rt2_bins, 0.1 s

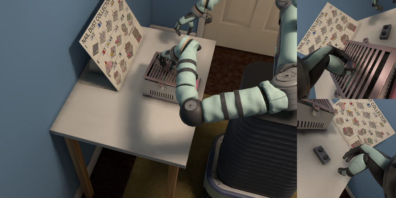R 495 -279 97, 0 0 -100, 96 29 0, 30, tips 13 18 104, 20 60 105, 5 60 105. L 510 -3 133, 0 0 -100, -90 44 0, 24, tips 12 -20 105, 21 -57 106, 6 -57 105. Base. Camera 324 983 1166, 16 -60 -78, -96 -27 1

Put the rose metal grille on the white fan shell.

0 128 128 128 128 128 128 161 128 128 128 128 128 128 128 128 128 128 128 127 128 126 134 226 129 128 128 128 128 128 128 128 128 128 128 128
